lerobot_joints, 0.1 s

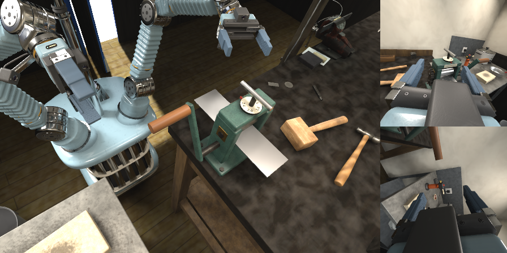R joints -64 -1 -10 75 -64 63 -46, 469 -98 1138, 96 6 -26, 26 0 97, 94. L joints 5 -10 -1 75 47 47 -60, 504 300 1141, 88 -47 0, -47 -88 0, 94. Torso joints 231. Camera 779 -136 1481, -40 41 -82, 60 79 10
{"right_j1.pos": -64.0, "right_j2.pos": -0.6, "right_j3.pos": -9.8, "right_j4.pos": 75.4, "right_j5.pos": -63.9, "right_j6.pos": 63.2, "right_j7.pos": -46.3, "right_grip.pos": 100, "left_j1.pos": 5.1, "left_j2.pos": -9.9, "left_j3.pos": -1.3, "left_j4.pos": 74.8, "left_j5.pos": 47.4, "left_j6.pos": 47.3, "left_j7.pos": -60.5, "left_grip.pos": 100, "t1.pos": 230.9}

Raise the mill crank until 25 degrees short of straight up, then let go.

{"right_j1.pos": -64.0, "right_j2.pos": -0.6, "right_j3.pos": -9.7, "right_j4.pos": 74.9, "right_j5.pos": -63.7, "right_j6.pos": 63.7, "right_j7.pos": -46.7, "right_grip.pos": 100, "left_j1.pos": 5.2, "left_j2.pos": -9.8, "left_j3.pos": -1.2, "left_j4.pos": 74.8, "left_j5.pos": 47.4, "left_j6.pos": 47.2, "left_j7.pos": -60.4, "left_grip.pos": 100, "t1.pos": 230.9}
